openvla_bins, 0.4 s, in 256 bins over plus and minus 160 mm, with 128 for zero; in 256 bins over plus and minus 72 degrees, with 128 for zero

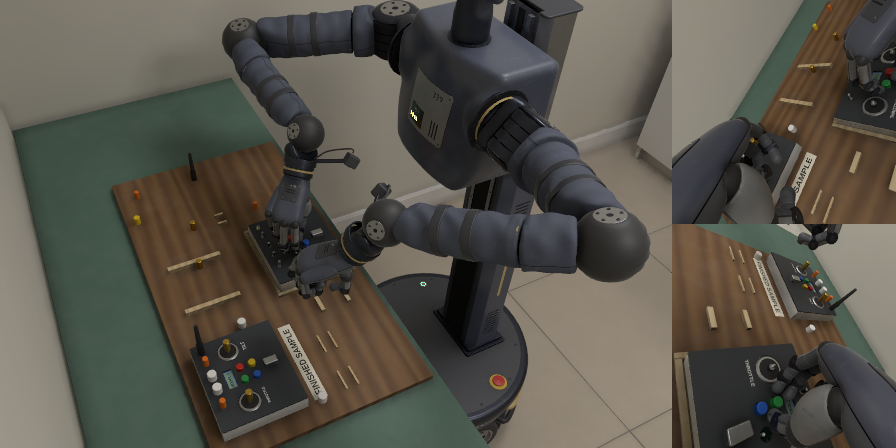R -81 36 1349, -2 72 69, -33 65 -69, 16, tips 15 31 124, 23 62 125, 6 61 125, -10 40 65, -21 39 59. L -26 116 1148, -1 72 69, 98 13 -12, 15, tips 17 -25 106, 17 -68 108, 6 -44 74, -10 -40 66, -21 -39 60. Base. Camera 1018, 1 -72 -69

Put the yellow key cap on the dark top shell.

126 119 121 128 128 128 48 128 122 130 128 131 129 128 131 130 128 128 129 128 128 130 128 128 128 128 128 128 40 128 128 128 128 128 128 128 128 128 128 128 128 128 128 128 128 128 128
